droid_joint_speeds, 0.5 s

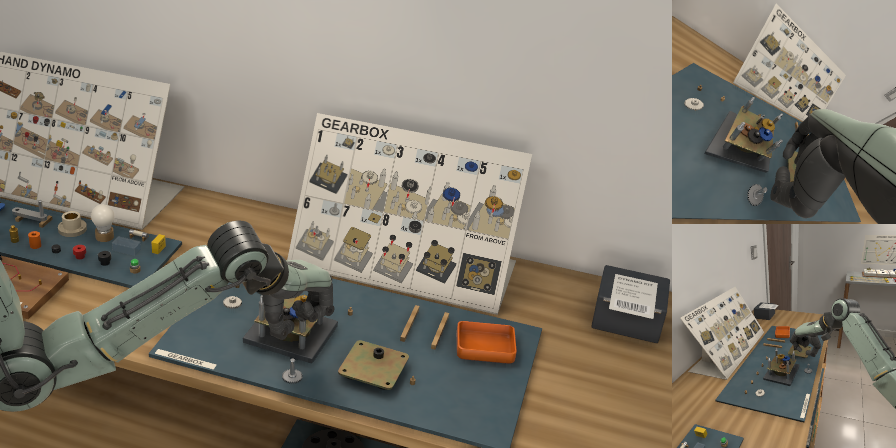R joints 55 6 113 18 -80 -28, 437 -380 960, 5 -9 -99, 90 -43 9, 6, tips 22 38 129, 24 75 131, 8 52 89, -13 49 80. Torso joints 736. Camera -777 -712 1944, 83 19 -53, 25 -97 4

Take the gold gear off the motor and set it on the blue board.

[-0.31, 0.23, -0.21, -0.15, -0.01, -0.12, 0.95, 0.000, 0.000, 0.000, 0.000, 0.000, 0.000, 0.000, 0.000, 0.000, 0.000, 0.000, 0.000, 0.000]
